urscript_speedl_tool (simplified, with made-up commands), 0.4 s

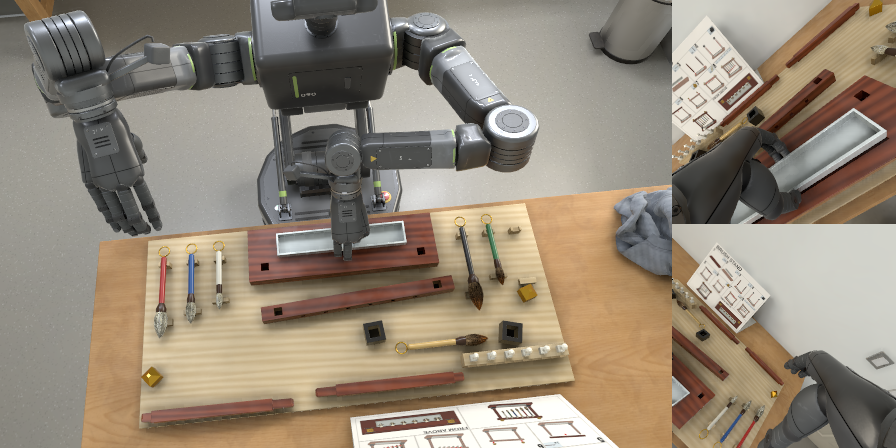R -291 675 359, 0 100 0, 28 0 -96, 96, tips 15 -12 123, 21 106 124, 4 106 125, -13 107 122, -28 104 102. L -5 1034 430, -1 100 8, -10 -8 99, 45, tips 15 -16 124, 24 -76 125, 6 -76 125, -10 -43 56, -21 -39 53. Base. Camera 1090, -1 91 41, 100 2 0

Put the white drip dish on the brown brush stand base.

right: speedl(in_tool([0.000, 0.000, 0.000, 0.00, 0.00, 0.00]), a=5)
right: rq_move(0)
right: set_thumb([0.000, 0.000, 0.000])
right: set_index([0.000, 0.000, 0.000])
right: set_middle([0.000, 0.000, 0.000])
right: set_ring([0.000, 0.000, 0.000])
right: set_little([0.000, 0.000, 0.000])
left: speedl(in_tool([0.000, 0.004, 0.008, 0.16, -0.01, 0.00]), a=5)
left: rq_move(175)
left: set_thumb([0.000, 0.000, 0.000])
left: set_index([0.000, 0.000, 0.000])
left: set_middle([0.000, 0.000, 0.000])
left: set_ring([0.000, 0.000, 0.000])
left: set_little([0.000, 0.000, 0.000])
set_base([0.000, 0.000, 0.000])
